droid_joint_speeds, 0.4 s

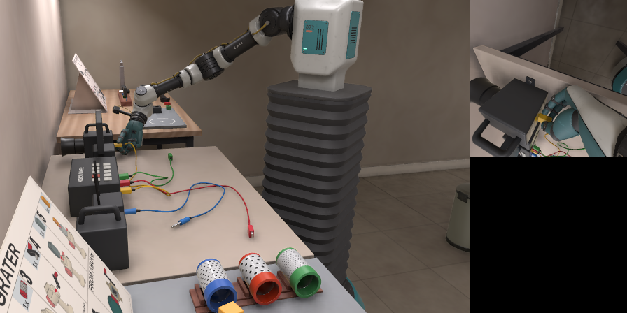R joints -4 57 62 119 -43 96, 431 -569 47, 92 40 2, 5 -6 -100, 6, tips 13 34 124, 22 56 124, 4 54 125, -10 43 56, -22 42 51. Torso joints 417. Base. Camera 1450 553 503, -81 -50 -32, -53 84 4

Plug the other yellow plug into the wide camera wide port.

[0.08, -0.03, -0.07, -0.05, -0.05, -0.01, 1.00, -0.004, 0.002, 0.000, 0.000, 0.000, 0.000, 0.000, 0.000, 0.000, 0.000, 0.000, 0.000, 0.000, 0.000, 0.000, 0.000, 0.000, 0.000, 0.000]
